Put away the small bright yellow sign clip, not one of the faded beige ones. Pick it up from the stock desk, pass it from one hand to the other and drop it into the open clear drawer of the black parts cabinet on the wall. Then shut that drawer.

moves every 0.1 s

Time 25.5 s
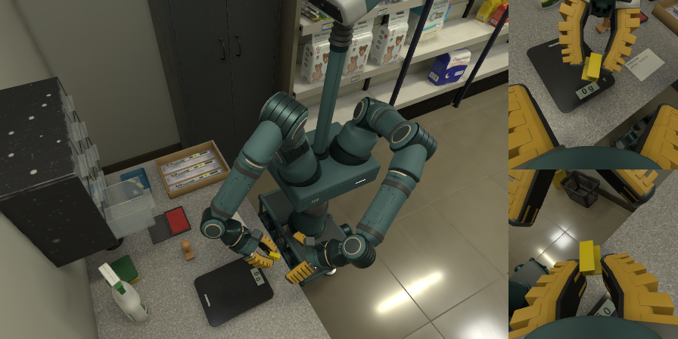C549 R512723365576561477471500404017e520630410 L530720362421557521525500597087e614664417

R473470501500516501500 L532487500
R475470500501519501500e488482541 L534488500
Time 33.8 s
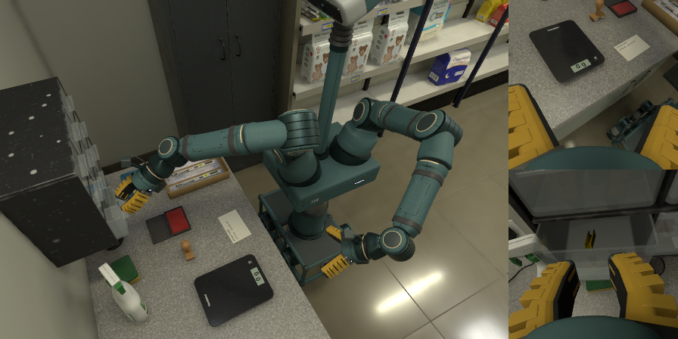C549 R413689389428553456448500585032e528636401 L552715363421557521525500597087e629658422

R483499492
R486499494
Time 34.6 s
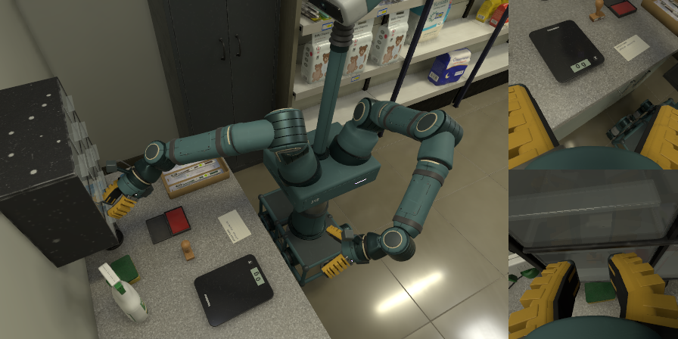C549 R406689385427553456448500586031e522637401 L552715363420557521525500597087e629658422

hold
R506498503500499500540
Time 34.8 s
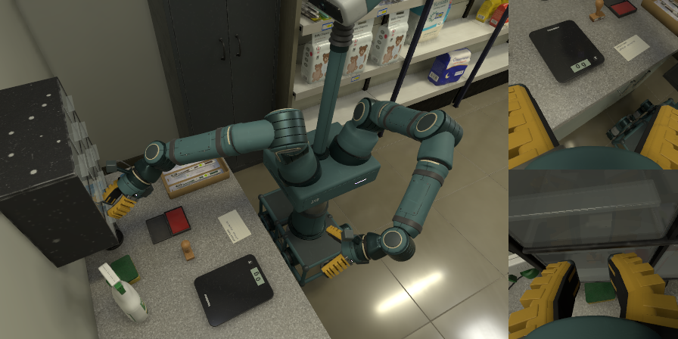C549 R406689385427553456449500586031e522637401 L552715363421557521525500597087e629658422

R515496508500499500540
R526494513500499500540e525498499
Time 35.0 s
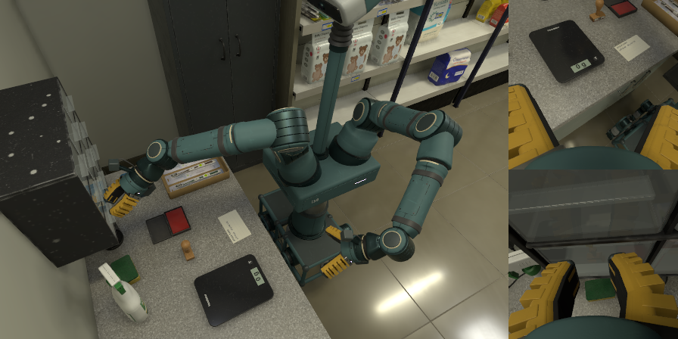C549 R409688387428553456448500585032e525636402 L552715363421557521525500597087e629658422

R532492515500500500540
R532491514500500500535
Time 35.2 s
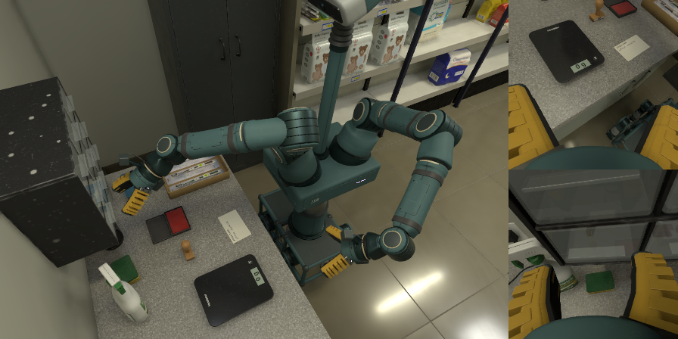C549 R415686390427553456448500585072e531636401 L552715363421557521525500597087e629658422

R529491514
R525491513
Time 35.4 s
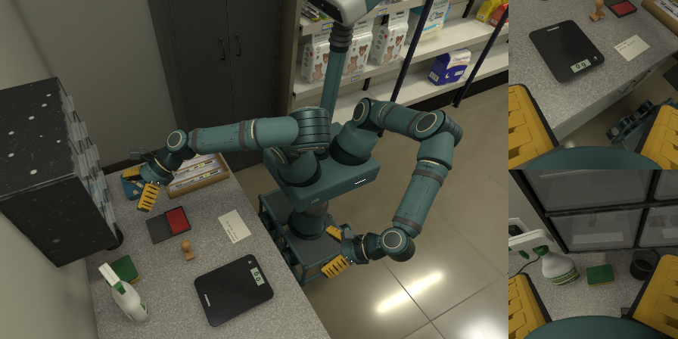C549 R422684393427553456448500585087e537635402 L552715363421557521525500597087e629658422

R520492510
R516493507
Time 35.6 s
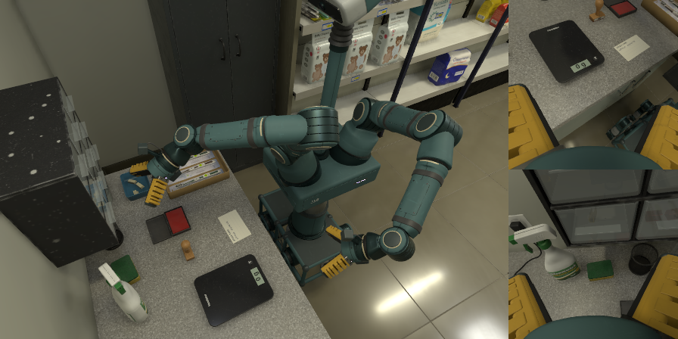C549 R425683395427553456448500585087e542635402 L552715363421557521525500597087e629658422

R511495505
R505497503
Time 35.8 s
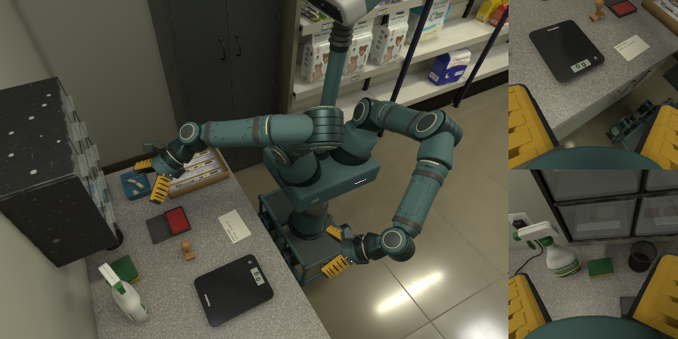C549 R429681396427553456448500585087e545636402 L552715363421557521525500597087e629658422

hold
hold
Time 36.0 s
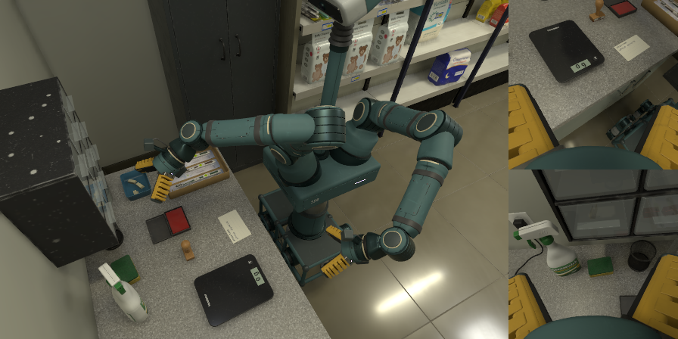C549 R429681397428553456448500585087e545636402 L552715363421557521525500597087e629658422

hold
hold
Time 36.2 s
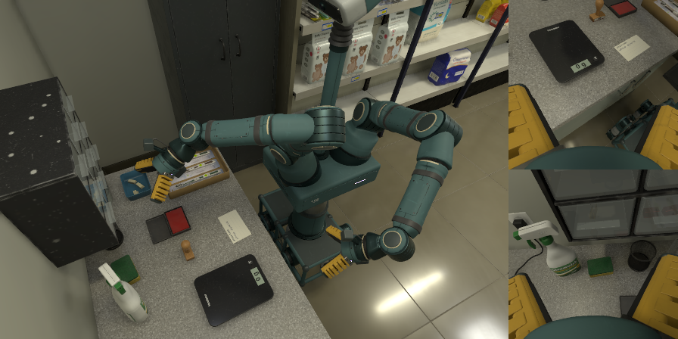C549 R429681396428553456448500585087e545636402 L552715363421557521525500597087e629658422

R501500500
hold
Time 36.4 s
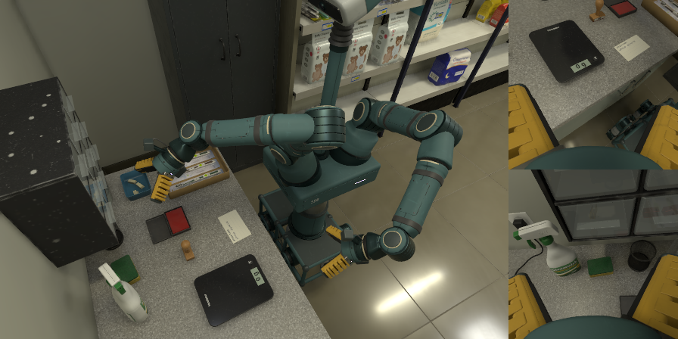C549 R429681397428553456448500585087e545636402 L552715363421557521525500597087e629658422

hold
hold
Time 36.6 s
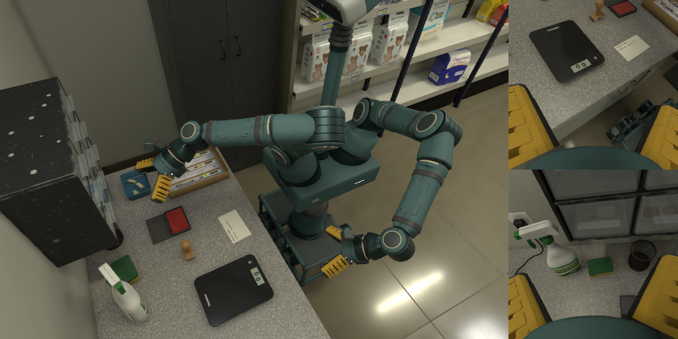C549 R429681396428553456448500585087e545636402 L552715363421557521525500597087e629658422

hold
hold
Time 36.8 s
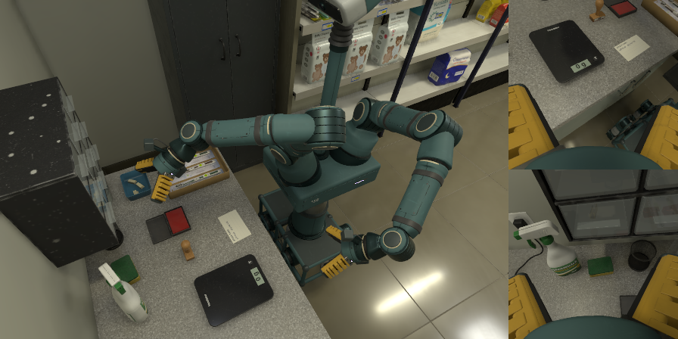C549 R429681396428553456448500585087e545636402 L552715363421557521525500597087e629658422

done
